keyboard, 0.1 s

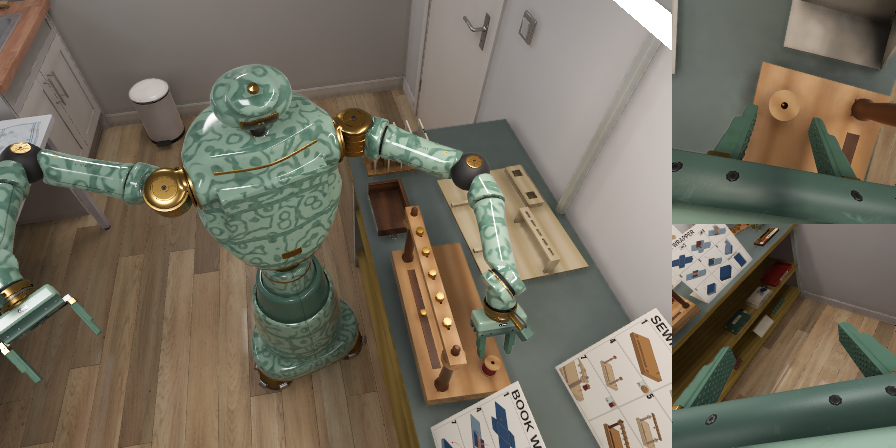R -539 781 327, 64 53 -56, -66 0 -75, 110. L 332 1038 422, 5 94 -34, -99 0 -15, 55. Base. Camera 1173, -3 79 62, 100 4 0

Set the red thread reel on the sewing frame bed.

L> a1 r16 w5 z34
